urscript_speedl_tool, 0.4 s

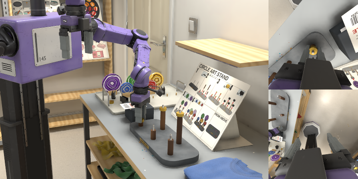R -189 236 1158, 0 100 0, -60 0 -80, 94. L 29 603 1471, 0 100 0, 47 0 88, 27. Base. Camera 665, 0 30 95, 100 0 0

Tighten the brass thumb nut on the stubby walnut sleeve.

speedl(in_tool([0.000, 0.000, 0.000, 0.00, 0.00, 0.00]), a=5) # right
rq_move(0) # right
speedl(in_tool([0.001, 0.002, 0.000, 0.00, 0.00, 2.10]), a=5) # left
rq_move(202) # left
set_base([0.000, 0.000, 0.000])
